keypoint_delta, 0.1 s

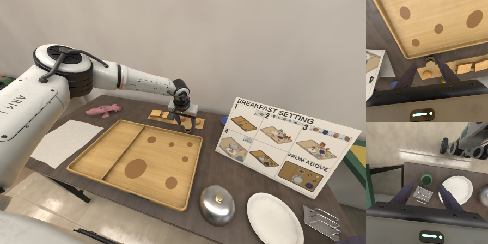R 449 440 17, 0 100 0, -96 0 30, 84. L 19 444 501, 13 94 31, -93 0 37, 71. Base. Head 17 40. Camera 1374, 0 64 76, 100 0 0

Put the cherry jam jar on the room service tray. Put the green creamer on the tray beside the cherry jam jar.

R500508496501500500501501499 L496516513506494514505495513 B500500500 E499500
